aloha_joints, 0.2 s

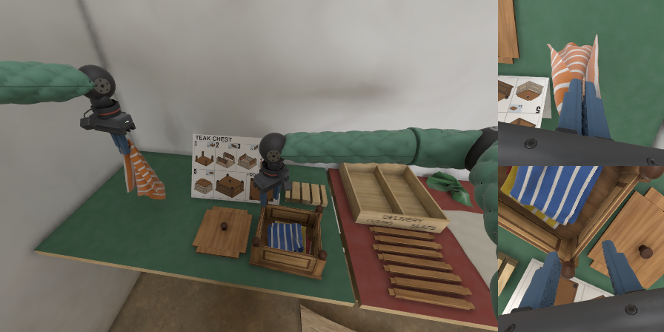R joints 86 47 -96 121 83 -84 45, 645 -146 202, 0 0 -100, -49 87 0, 46. L joints 121 52 -123 105 106 -78 22, 769 318 362, 0 0 -100, 41 91 0, 2. Torso joints 754. Camera 151 -10 727, 79 -10 -60, -13 -99 0
[2.108, 0.900, -2.143, 1.831, 1.849, -1.355, 0.385, 0.02, 1.502, 0.825, -1.669, 2.113, 1.440, -1.461, 0.790, 0.42, 0.754]

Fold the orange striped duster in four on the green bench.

[2.108, 0.900, -2.143, 1.831, 1.848, -1.354, 0.385, 0.02, 1.502, 0.825, -1.669, 2.113, 1.440, -1.461, 0.790, 0.42, 0.754]
